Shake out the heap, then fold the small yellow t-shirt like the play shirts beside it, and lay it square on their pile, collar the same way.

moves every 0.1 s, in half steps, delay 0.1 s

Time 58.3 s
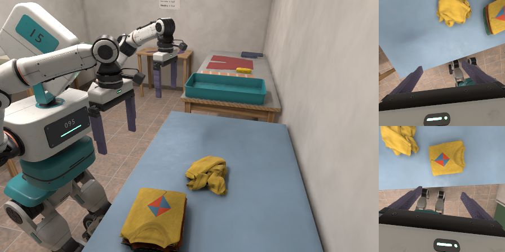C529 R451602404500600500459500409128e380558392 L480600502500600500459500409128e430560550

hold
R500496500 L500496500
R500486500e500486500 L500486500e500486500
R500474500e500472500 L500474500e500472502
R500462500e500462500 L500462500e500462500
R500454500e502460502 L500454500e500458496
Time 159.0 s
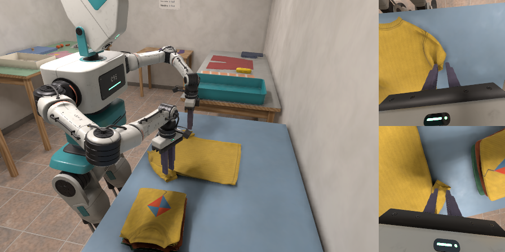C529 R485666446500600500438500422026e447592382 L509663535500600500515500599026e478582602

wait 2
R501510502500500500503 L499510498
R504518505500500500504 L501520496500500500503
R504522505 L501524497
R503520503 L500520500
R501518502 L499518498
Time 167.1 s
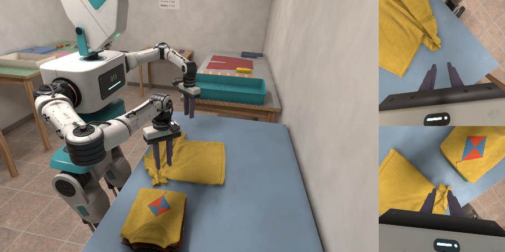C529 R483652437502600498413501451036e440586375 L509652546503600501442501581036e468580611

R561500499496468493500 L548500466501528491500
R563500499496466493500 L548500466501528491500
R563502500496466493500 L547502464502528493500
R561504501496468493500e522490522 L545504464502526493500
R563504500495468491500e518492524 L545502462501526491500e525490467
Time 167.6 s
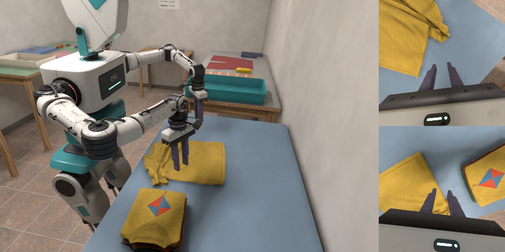C529 R500653437508600496432503426036e447586381 L522653536509600501466502594036e478579602

R563502500495468491500 L545502462501526491500e527490462
R561506501496470493500 L544506460501526491500
R561512501496472495500 L543514459502524493500
R561520501496474495500 L543520459502522493500
R561526501496474493500 L541524457500522494500
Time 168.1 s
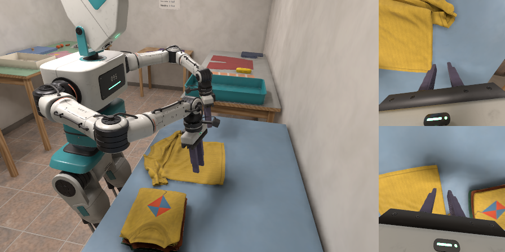C529 R517655437515599495456502410036e452586387 L534655526516599500489502599036e485579591

R561532501496472493500 L539532458502522493500
R562536503496472493500 L540536455501522491500
R561540501496474493500 L540540453500522494500
R556538503498476494500 L537538459500522494500
R534524501499484496500 L521524474501514496500
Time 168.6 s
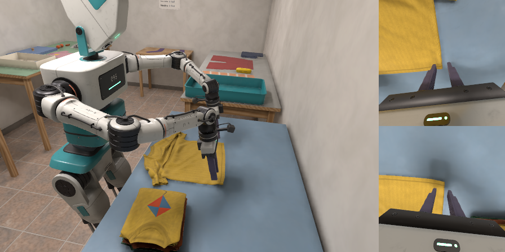C529 R534665438521598496480500402036e458591396 L545665513521598497511501599036e491584579

R513508500 L506508492
hold
hold
R502514499 L504512501
R504524499 L507524502
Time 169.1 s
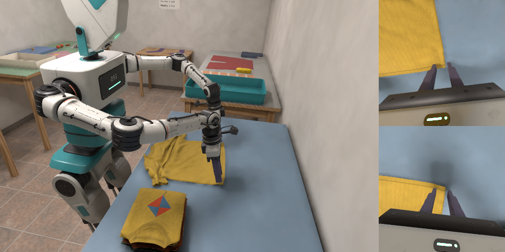C529 R537667438522597497485500401036e459593399 L547667511522597497515500599036e492586576

R504526499 L506528504
R504522499 L503522503
R502516499 L501516502e501498497
R500512500e501500502 L500512500e502498499
R500510500 L500508500
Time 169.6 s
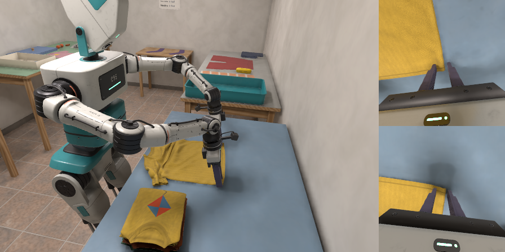C529 R538673438522597497485500401036e460596400 L548673512522597497515500599036e493588575

R501506502 L500506500
hold
L500504500
R500504500500500500490 L500504500500500500490
hold
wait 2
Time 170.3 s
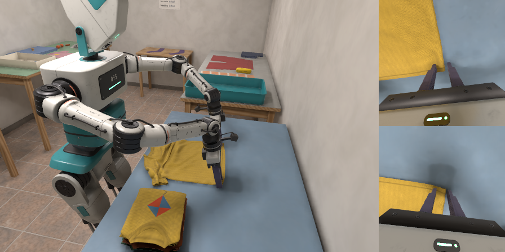C529 R538674438523597497485500401028e460596401 L548673512522597496515500599036e493588575

R498504501498500501490 L500504500500500500490
R499504503 L499504498
R499504504501500502492 L499504498502500499492
R500506506501500502492 L500504494502500499492
R500506506500500500495 L499504492501500502495
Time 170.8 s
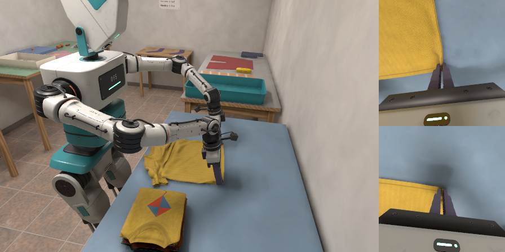C529 R538673438522597497485500401007e460596401 L548673511523597496515500599006e493588574

R501504510 L499504492
R501506510 L499504490
R501506510 L497504490
R500504506 L498504492
R499506504
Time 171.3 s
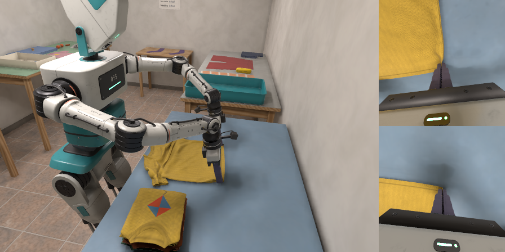C529 R538673441523597497485500401003e461596403 L548673509522597496515500599003e493589572

L499504498
hold
hold
R502492499 L504492499
R506480498 L507480496
R510476497 L513476494
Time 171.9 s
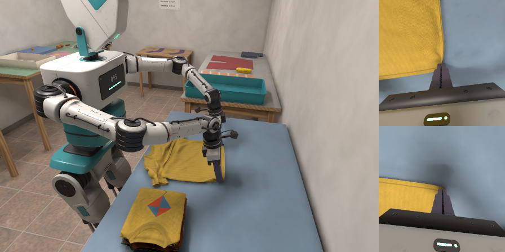C529 R539672441523597497485500401003e461596403 L548672508522597496515500599003e493588572

R511480496 L515480495
R513490494499502498500 L517488494501502497500
R514496491499502496500 L518496492501504496500
R514500491498504494500 L522500491498504494500
R516500493 L523502493498502494500
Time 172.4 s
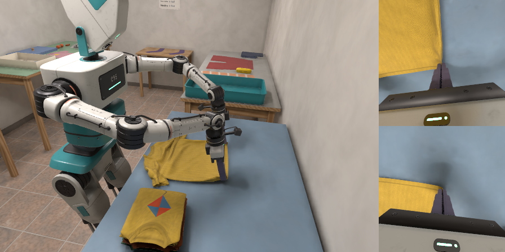C529 R542669439524597496484500401003e461594404 L552669506524597496517500599003e494587569

R518502492499504496500 L525500492498502494500
R520502491498504494500 L528500489498504494500
R520502491498504494500 L530502488501504496500
R522500491499504496500 L530502488501504496500
R523502488501504496500 L532502488498504494500
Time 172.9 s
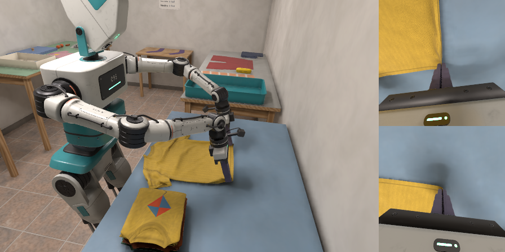C529 R547669437528596494480500402003e462595406 L560669503528596495519500598003e495589565

R525502488500504494500 L536502488498504494500
R526504489498504494500 L537504486498504494500
R526504489498504494500 L536504486500504494500
R516502493 L523502493
L508500498
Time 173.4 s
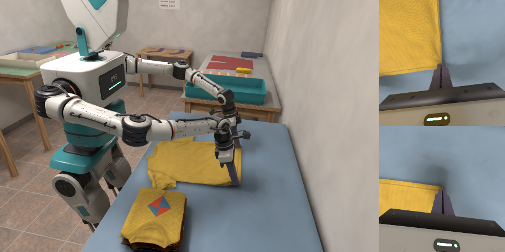C529 R554670434532594492477500403003e464596410 L569670500532595493523500597003e496591557

hold
hold
hold
R500508500
R500514500501500502510
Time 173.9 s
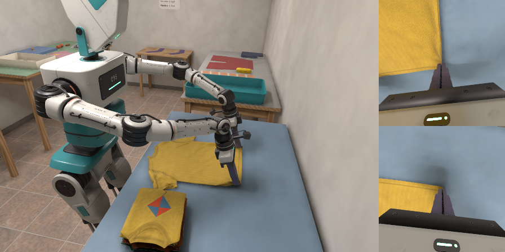C529 R554670434532594492477500403003e464596410 L569670500532594493523500597003e496591557

R499512498501500502508
R500504494500500500519
R498500488
R498500488500500500521e496490489
R497500490e499492490 Le501492496
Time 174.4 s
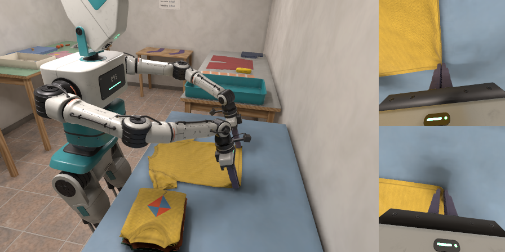C529 R553672432531595492477500403023e463597410 L569670500532594493523500597003e496591557

R498494494
R491478499
R482456504
R474444511
R467444515500500500503
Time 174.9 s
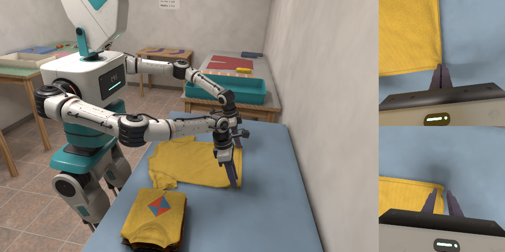C529 R551665432532595492477500403032e462593406 L569670500532594492523500597003e496590557

R463458523500494500500
R461478529501486497500
R460488538501482497500e487486473
R458488545501484497503e489486478
R455488555501484497500
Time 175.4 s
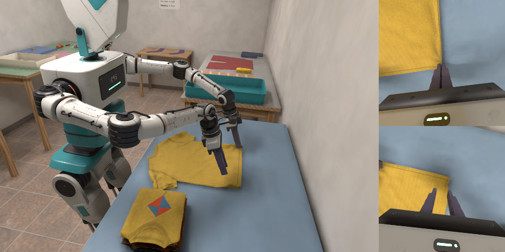C529 R540657440535594496487501401035e458588397 L569670500532594493523500597003e496590557

R451490562502484499500
R450490567502484499500
R450494573501482497500
R451494577501482497500
R451494577502484499500
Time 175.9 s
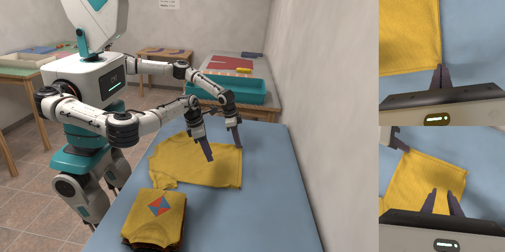C529 R527654458538593503503502400035e458587395 L569670500532594493523500597003e496591557

R452496579504484499500
R454498578503484497500e512498523
R455498576501484497500e514496529
R459498574501482497500e514500531
R463502573501480496500e515500533
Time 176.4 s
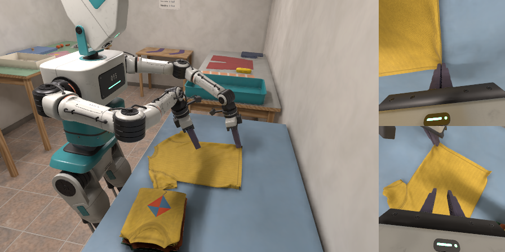C529 R514653479539592510518503402035e461587402 L569670500532594493523500597003e496590557

R467502572502480493500
R467502572502480493500
R467504572503480495500
R469508573503480495500
R472510574502480493500
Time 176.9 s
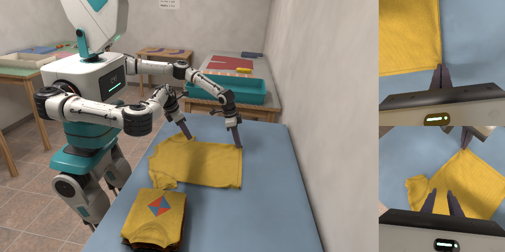C529 R505654499541589519536503407035e465588411 L569670500532594493523500597003e496591557

R470510577502480493500
R472512576502480493500e509508552
R475514578502480493500e507506553
R475516578502480493500e505510553
R475518580504480492500e502516552
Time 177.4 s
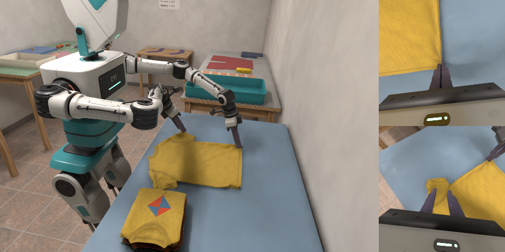C529 R498657521543586528553501415035e468590425 L569670500532594493523500597003e496590557

R478516574502482493500
R486508547501488496500
hold
hold
hold
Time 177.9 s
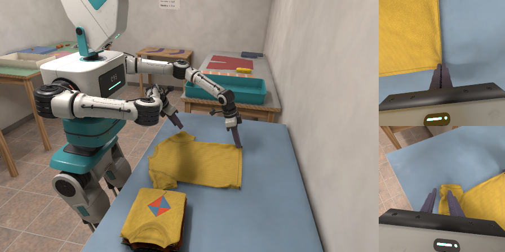C529 R494660533543584533562499422035e468593436 L569670500532594493523500597003e496590557

hold
R508516506
R514530512
R515534514
R514530512502500499503
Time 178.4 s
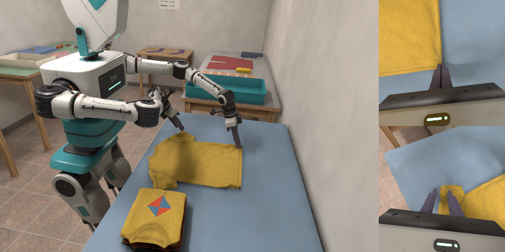C529 R496664535542584533562500422035e467595438 L569670500532594493523500597003e496590557

R513526508
R511522507500500500500
R509518508
R507516508
R506514506
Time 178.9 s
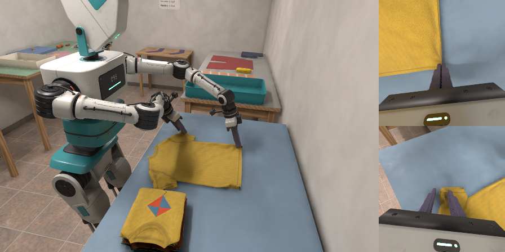C529 R499671537543584534562500422038e467599440 L569670500532594493523500597003e496590557

R506510504
R503506501
hold
hold
R502502499500500500489
hold
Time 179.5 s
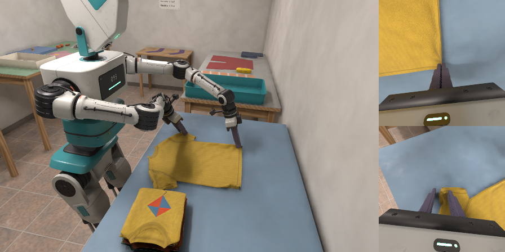C529 R500673538543584534562500422038e466601442 L569670500532594493523500597003e496590557

hold
hold
R500502500500500500490
hold
R500502500501500502491
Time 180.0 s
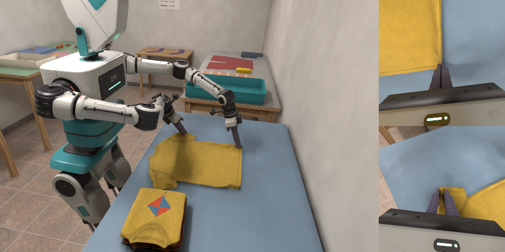C529 R500673538543584534562500422018e466601442 L569670500532594493523500597003e496590557

R501502497501500502491
R501502497500500500495
R501502497
R503502497
hold
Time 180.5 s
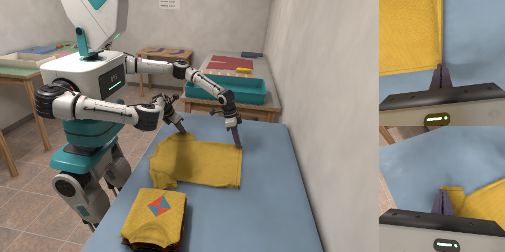C529 R501673537543584534562500422003e466601441 L569670500532594493523500597003e496590557

R503502497
hold
hold
hold
R499488498503506503500e503492501 L500496500
R499474498506514504500e503486497 L500492500
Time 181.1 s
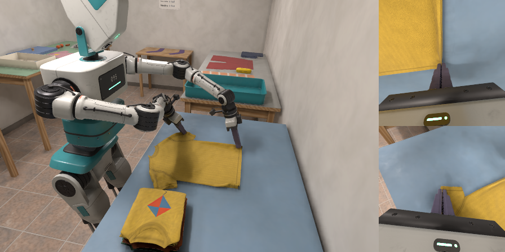C529 R501672537543584534562500421003e466601441 L569670500532594493523500597003e496590557

R499468496506516504500 L501490497
R498468494506518506500 L499490496
R499466490506520506500 L499488496
R498466486506522504500 L499488496
R496466482504522505500 L500488494
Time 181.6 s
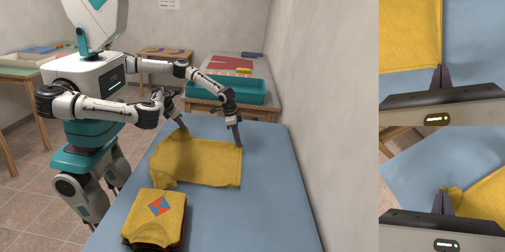C529 R501663535544584531548508412003e467598439 L569667499532594493523500597003e496589557

R496464480504522505500 L499488490
R494464475504524505500 L499488490
R492466469504526505500 L496488489
R490468463504528505500e503484489 L495488485
R491470459504528505500e503482482 L496490482
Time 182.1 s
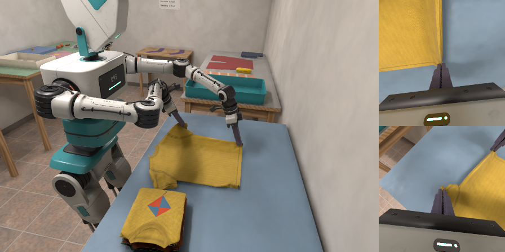C529 R499654528547585524526513404003e468595437 L569664497532594493523500597003e496587556

R490472457502528506500 L496492482
R489476453502530506500 L496492482
R488480449502530506500 L496494480
R488484445500530506500 L496496480
R488488443500532506500 L495498478
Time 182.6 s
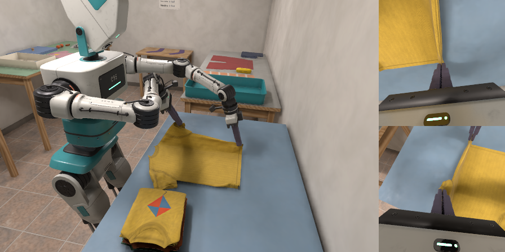C529 R495647513547587512495517401003e468592430 L567661491532594493523500597003e496587551

R485494442500532506500 L495498478
R485498442500532506500e498498482 L495500478
R487502441498532507500e498498482 L495502478
R486508444499532509500e498500480 L494506477
R486514446501532508500e497496478 L495508478
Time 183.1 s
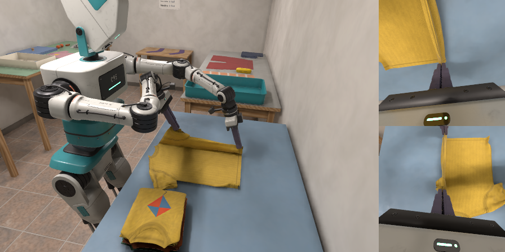C529 R491646497544590499465515408003e467592424 L566662485532594493523500597003e496587546

R487518447501530508500e497488478 L496508480
R488520449501530508500e496490476 L496508482
R490524455501530510500e496492482 L497510484
R489528459501530510500e497490484 L496512482
R490530463501530510500 L498512486
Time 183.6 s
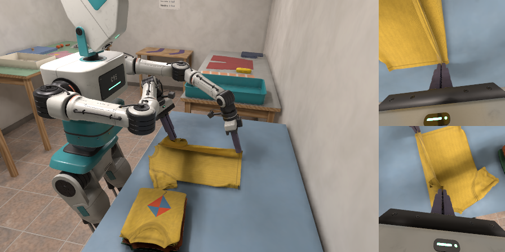C529 R488652485535593489441513420003e466590418 L565664480532595493523500597003e495588542

R493532466501528510500 L496512489
R493534471503526510500 L496514489
R494534477502526508500 L497514490
R496534482502526508500 L500514494
R495534485502524508500 L501512496
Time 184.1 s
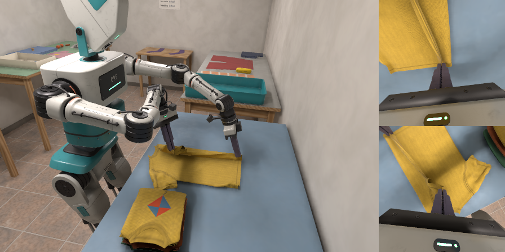C529 R486661477524596483422508438003e465595414 L564668477532594493523500597003e495590539

R496532489504522507500 L499512496
R499530492506522506500 L499512496
R499528496506520504500 L499512498
R499526498504516505500 L499510498
R499516498501510504500 L500506500
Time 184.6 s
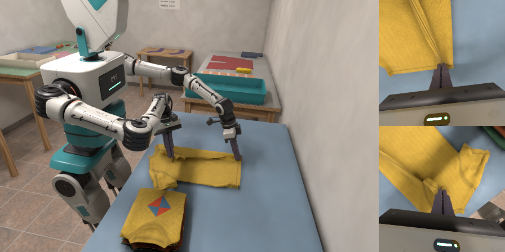C529 R486670475513598484410505457003e463602412 L564671476532594493523500597003e494593537

hold
hold
hold
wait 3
R504480518499488496500e509480514 L501494504
R509458535495474491500 L503488510
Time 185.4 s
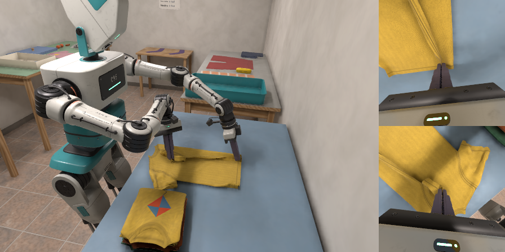C529 R486670475513598483409505458003e463603412 L564671476532594493523500597003e494593537

R509452541492470490500 L504484511
R508456537492470490500 L502486512
R509458535492470490500 L501488510
R509460535494470489500 L504488511
R509462535497470490500 L504488513
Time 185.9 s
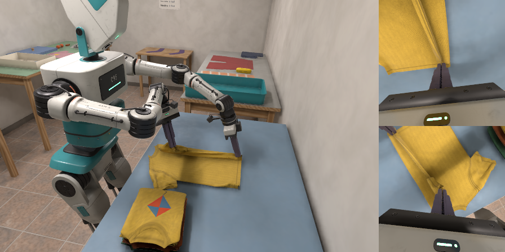C529 R488658485527595483426509433003e467592423 L565667479532594492523500597003e495591541

R509464535499470492500 L502488514
R507466534501472491500 L502488514
R507466534501472491500 L504488513
R506468532501472491500 L502490512e501488510
R508472531501472491500 L502492512e501488510
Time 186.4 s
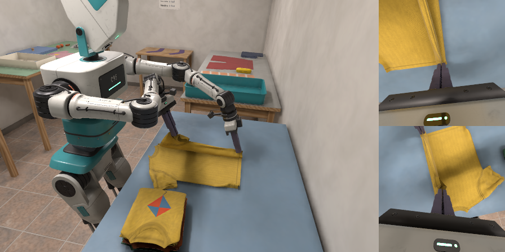C529 R490649494538592491446514417003e468588425 L565664483532594492523500597003e496589544

R508480531501472491500 L504494513
R507488529502472493500 L504498513
R507494529502472493500 L504498513
R507500529503474495500 L503500516
R507504529503476495500 L503502516
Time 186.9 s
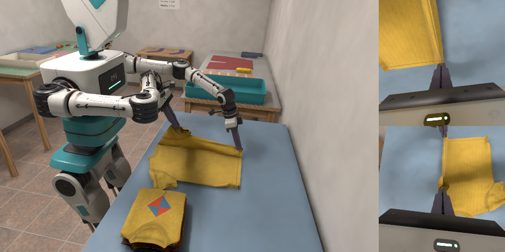C529 R493644502546589503471518406003e468584425 L566663486532594493523500597003e496587547

R507506527501476496500 L503504516
R506506523501476496500 L504504511
R503506516503478497500 L502502508
R501506502502494499500 L500502500
R499506490501512504500 L498502494
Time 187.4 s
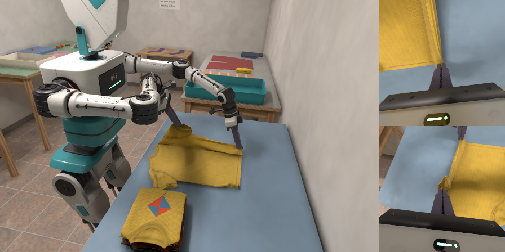C529 R494646509547587515494520402003e468586424 L567664490532594492523500597003e496588550

R494506481499520504500e501496504 L496502489
R493506473499520504500 L495502485e500498487
R492506469500520506500 L496500482
R492508469500522506500 L498500482
R493514471500524506500 L496506487
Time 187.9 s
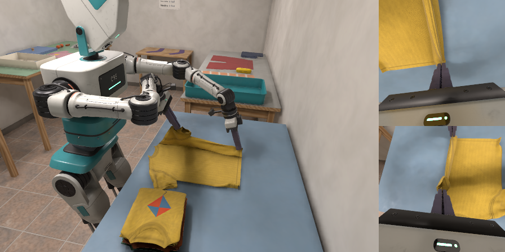C529 R493647502545589507475520405003e467586423 L566664486532594493523500597003e496588546

R493516471498528507500 L496504489
R493520471499528509500 L496504489
R493524473499528509500 L498506488
R495528470499530509500 L499508490
R493530471496528508500 L499508492
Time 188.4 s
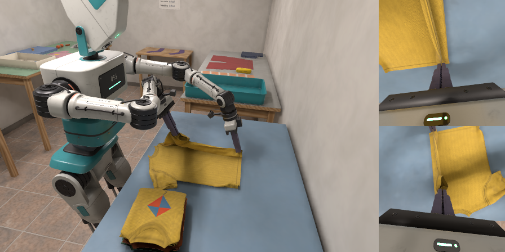C529 R491653495539592495450516415003e467590423 L566666483532594493523500597003e496589544

R495530470496528508500 L497508490
R493528471499528509500 L497508490
R493526471501526508500 L499508490
R493526471502526508500 L499508490
R493528471505526509500 L497508490
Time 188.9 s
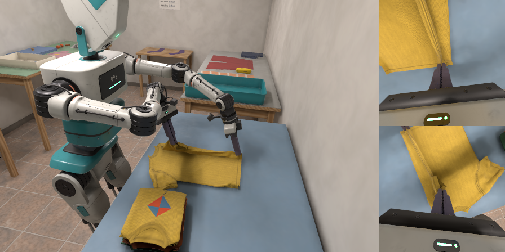C529 R489661487529595485429511430003e466596421 L565668480532595493523500597003e495590541

R492526469505526509500 L497508490
R494526468505526509500 L499508490
R494526468503526510500e492514475 L499510492
R494526468502524508500e492512475 L498510492
R495524470502522508500 L497508490
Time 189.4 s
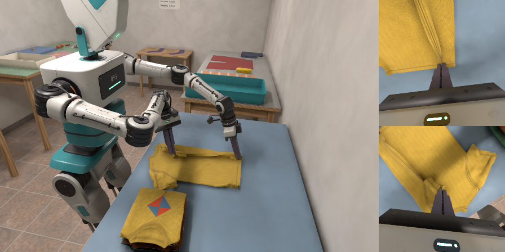C529 R487668478517597484413507450003e464601414 L564670478532594493523500597003e495592539

R494516483504514505500
R498506494501506502500 L499502498
hold
R500500500
hold
